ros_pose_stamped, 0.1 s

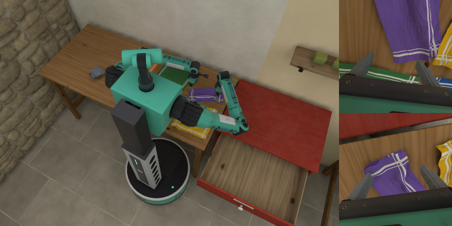R 562 -253 856, -1 0 -100, -100 -6 1, 104. L 543 -44 854, 1 0 -100, -100 -5 0, 91. Base. Camera -536 -533 2385, 43 29 -85, 51 -86 -4
right_pose: {position: {x: 0.5622, y: -0.2532, z: 0.8558}, orientation: {x: 0.727, y: -0.686, z: -0.001, w: 0.003}}
right_gripper: {position: 0.1037}
left_pose: {position: {x: 0.5428, y: -0.0438, z: 0.8540}, orientation: {x: -0.726, y: 0.688, z: -0.003, w: 0.001}}
left_gripper: {position: 0.0915}
base: {forward: 0.0000, left: 0.0000, turn_left: 0.000}

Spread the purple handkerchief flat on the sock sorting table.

right_pose: {position: {x: 0.5621, y: -0.2530, z: 0.8677}, orientation: {x: 0.727, y: -0.686, z: -0.002, w: 0.004}}
left_pose: {position: {x: 0.5427, y: -0.0437, z: 0.8660}, orientation: {x: -0.726, y: 0.688, z: -0.002, w: 0.001}}
